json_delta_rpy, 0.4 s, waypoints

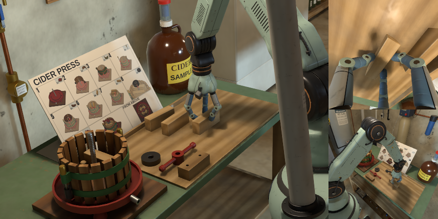R 421 -166 53, 0 0 -100, 100 -4 0, 40, tips 0 -29 147, 24 14 147, -24 14 147. Base. Camera -475 1050 865, 58 -67 -46, -78 -62 -8

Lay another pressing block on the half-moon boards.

{"arm": {"grip": 0.13, "thumb": {"thumb_x": 0.0, "thumb_y": 8.5, "thumb_z": -3.1}, "index": {"index_x": -7.1, "index_y": -7.0, "index_z": -2.6}, "middle": {"middle_x": 6.0, "middle_y": -6.9, "middle_z": -2.6}}, "base": {"forward": -0.1, "left": -0.1, "turn_left": 0.0}}
